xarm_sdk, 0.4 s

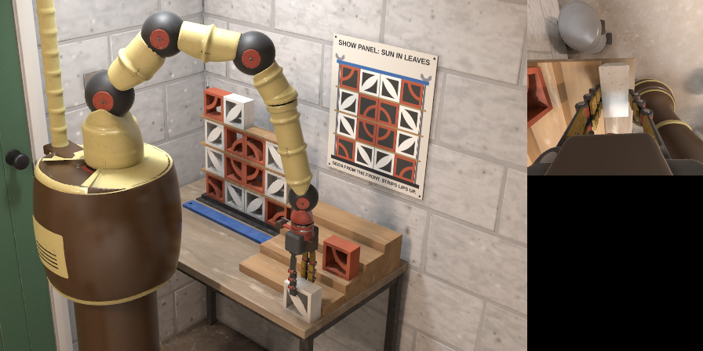R 378 -384 94, 0 0 -100, -99 -10 0, 49. Base. Camera -917 -1638 1255, 61 67 -41, 74 -67 1
arm.set_servo_cartesian([378.5, -383.9, 94.0, 179.8, -0.1, -84.2])
arm.set_gripper_position(317)
base.move(0.0, 0.0, 0.0)

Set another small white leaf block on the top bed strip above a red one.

arm.set_servo_cartesian([378.5, -384.0, 93.9, 179.8, -0.1, -84.2])
arm.set_gripper_position(242)
base.move(0.2, -0.1, 0.0)
